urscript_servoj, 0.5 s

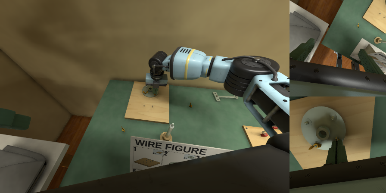R joints 112 22 -98 70 -93 77 -117, 607 -146 40, 0 0 -100, -26 -97 0, 2. L joints 136 51 -52 139 122 -114 95, 303 222 381, 25 1 -97, 0 -100 -1, 110. Torso joints 370. Base. Head -10 52. Camera 201 -13 532, 61 -11 -79, -17 -98 0
servoj([1.9483, 0.3883, -1.7131, 1.2191, -1.6277, 1.3412, -2.0352]) # right
rq_move(250) # right
servoj([2.3710, 0.8975, -0.9140, 2.4273, 2.1305, -1.9862, 1.6536]) # left
rq_move(0) # left
set_torso([0.370])
set_base([0.000, 0.000, 0.0000])
set_head([-0.1736, 0.9069])

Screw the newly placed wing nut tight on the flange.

servoj([1.9416, 0.3893, -1.7016, 1.2130, -1.6292, 1.3484, -0.8933]) # right
rq_move(255) # right
servoj([2.3732, 0.8953, -0.9139, 2.4257, 2.1317, -1.9871, 1.6550]) # left
set_base([0.000, 0.000, -0.0002])
